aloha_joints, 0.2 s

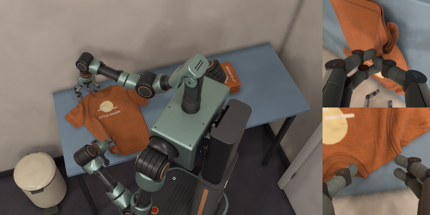R joints 53 -16 49 -4 -98 -37, 661 -64 67, 6 10 -99, 66 74 12, 56, tips 0 -37 145, 12 36 147, -12 36 147. L joints -2 17 126 63 -103 -94, 385 126 87, 6 -68 -73, 56 62 -54, 0, tips 0 4 143, 12 -8 145, -12 1 143. Torso joints 671. Base. Camera -224 696 1616, 28 -48 -84, -86 -51 1
[-0.031, 0.301, 2.198, 1.096, -1.793, -1.642, 0.00, 0.000, 0.004, 0.143, 0.012, -0.008, 0.145, -0.012, 0.001, 0.143, 0.929, -0.272, 0.852, -0.073, -1.712, -0.650, 0.44, 0.000, -0.037, 0.145, 0.012, 0.036, 0.147, -0.012, 0.036, 0.147, 0.671, 0.000, 0.000, 0.000]

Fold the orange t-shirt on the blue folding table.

[-0.031, 0.301, 2.198, 1.097, -1.792, -1.642, 0.00, 0.000, -0.012, 0.133, 0.012, 0.010, 0.137, -0.012, 0.009, 0.138, 0.938, -0.290, 0.775, -0.120, -1.653, -0.646, 0.40, 0.000, -0.035, 0.146, 0.012, 0.034, 0.146, -0.012, 0.034, 0.146, 0.671, 0.000, 0.000, 0.000]
